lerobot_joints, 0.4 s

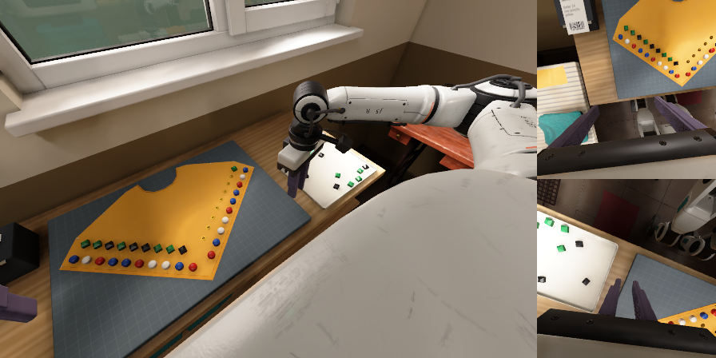R joints 64 73 -71 122 -99 89 34, 367 -322 871, 0 0 -100, -23 97 0, 27. L joints 104 59 -81 126 -71 102 -110, 340 230 1040, 0 0 -100, 0 -100 0, 128. Torso joints 358. Base. Camera 132 -47 1323, 52 -39 -76, -60 -80 0
{"right_j1.pos": 64.2, "right_j2.pos": 72.8, "right_j3.pos": -71.4, "right_j4.pos": 121.5, "right_j5.pos": -99.2, "right_j6.pos": 88.7, "right_j7.pos": 34.1, "right_grip.pos": 21, "left_j1.pos": 104.3, "left_j2.pos": 59.1, "left_j3.pos": -81.3, "left_j4.pos": 126.0, "left_j5.pos": -71.3, "left_j6.pos": 102.3, "left_j7.pos": -110.4, "left_grip.pos": 100, "t1.pos": 357.8, "forward.pos": 0.0, "left.pos": 0.0, "turn_left.pos": 0.0}

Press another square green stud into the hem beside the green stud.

{"right_j1.pos": 61.2, "right_j2.pos": 85.6, "right_j3.pos": -70.2, "right_j4.pos": 114.0, "right_j5.pos": -95.6, "right_j6.pos": 82.8, "right_j7.pos": 4.1, "right_grip.pos": 21, "left_j1.pos": 104.3, "left_j2.pos": 59.0, "left_j3.pos": -81.3, "left_j4.pos": 126.1, "left_j5.pos": -71.4, "left_j6.pos": 102.3, "left_j7.pos": -110.4, "left_grip.pos": 100, "t1.pos": 357.8, "forward.pos": -0.1, "left.pos": 0.0, "turn_left.pos": 0.0}
